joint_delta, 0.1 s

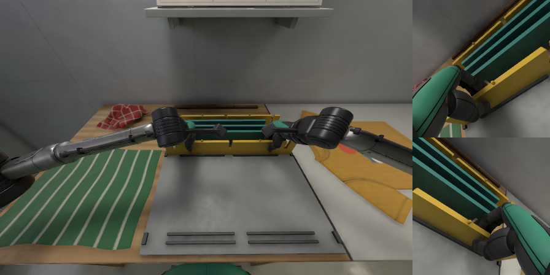R joints 60 69 -52 130 42 -73 59, 513 -221 836, 8 0 -100, 100 -1 8, 4, tips 16 35 124, 25 54 125, 5 55 125, -10 43 56, -22 42 51. L joints 81 40 -75 123 36 -90 75, 509 57 837, 7 1 -100, -100 3 -7, 4, tips 16 -36 124, 23 -56 126, 4 -55 125, -10 -43 56, -22 -42 51. Torso joints 157. Base. Head 0 31. Camera 194 0 1198, 70 0 -71, 0 -100 0

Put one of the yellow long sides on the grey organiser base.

R495500497499494505502496t503529487i495486493m500485491r500500500l500500500 L496499497497494504501496t504470486i497517493m501511494r500500500l500500500 B500500500 E500499
